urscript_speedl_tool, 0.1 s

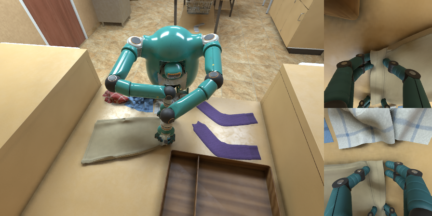R -11 859 627, -8 100 1, 99 8 -9, 35, tips 0 -28 146, 12 24 146, -12 24 146. L -24 861 477, -9 100 0, -99 -9 8, 21, tips 0 19 144, 12 -18 146, -12 -18 146. Base. Camera 878, -4 77 64, 100 5 0

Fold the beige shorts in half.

speedl(in_tool([0.000, 0.000, 0.000, 0.00, 0.00, 0.00]), a=5) # right
rq_move(231) # right
set_thumb([0.000, 0.024, -0.005]) # right
set_index([0.000, -0.017, -0.006]) # right
set_middle([0.000, -0.017, -0.006]) # right
speedl(in_tool([0.000, 0.000, -0.005, 0.00, 0.00, 0.00]), a=5) # left
rq_move(190) # left
set_thumb([0.000, 0.000, 0.000]) # left
set_index([0.000, -0.012, 0.001]) # left
set_middle([0.000, -0.010, 0.000]) # left
set_base([0.000, 0.000, 0.00])
